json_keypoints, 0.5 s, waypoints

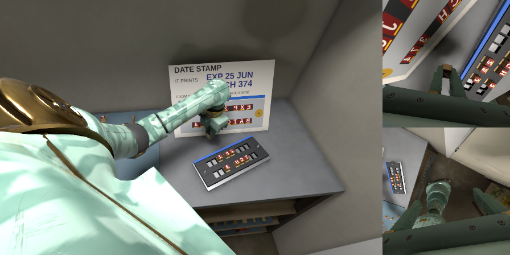R 428 -242 533, 2 0 -100, 0 -100 0, 110. L 453 327 82, -1 1 -100, -12 -99 0, 15. Base. Head 46 51. Camera 85 55 669, 44 45 -77, 72 -70 0
{"right": {"points": [426.0, -241.5, 653.0, 428.2, -176.6, 532.9, 428.1, -306.6, 533.0]}, "left": {"points": [453.9, 326.8, 202.2, 450.4, 310.0, 82.2, 454.6, 344.8, 82.3]}, "base": [0.0, 0.0, 0.000], "head": [0.802, 0.885]}

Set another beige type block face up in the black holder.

{"right": {"points": [426.0, -241.8, 652.9, 428.1, -176.7, 533.0, 428.1, -306.7, 532.9]}, "left": {"points": [518.9, 219.4, 197.1, 515.4, 210.8, 77.0, 520.9, 230.1, 77.2]}, "base": [-0.1, 0.1, 0.000]}
